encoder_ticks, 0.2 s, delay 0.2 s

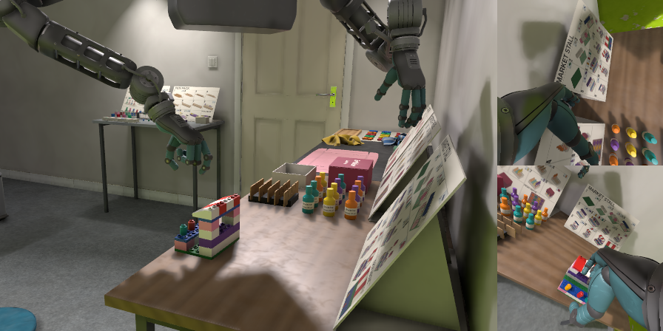R joints 9 73 -83 136 -13 -37 57, 179 -170 157, -6 1 -100, 72 69 -3, 40, tips 15 9 116, 15 85 116, 6 43 74, -10 40 66. L joints -18 53 3 139 47 -97 36, 302 305 308, -46 0 -89, -89 0 46, 96, tips 15 12 123, 21 -106 124, 4 -106 125, -13 -107 122. Torso joints 562. Base. Camera 1121 -364 390, -91 34 -22, 34 94 2
2148,2884,1107,3593,1900,1623,2698,40,15,9,116,15,85,116,6,43,74,-10,40,66,1839,2647,2078,3626,2580,949,2454,96,15,12,123,21,-106,124,4,-106,125,-13,-107,122,562,0,0,2048

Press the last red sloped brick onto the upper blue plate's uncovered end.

2143,2890,1107,3594,1892,1627,2705,40,14,9,116,15,85,116,6,44,73,-10,41,66,1839,2647,2078,3626,2580,949,2454,96,15,12,123,21,-106,124,4,-106,125,-13,-107,122,562,0,0,2048
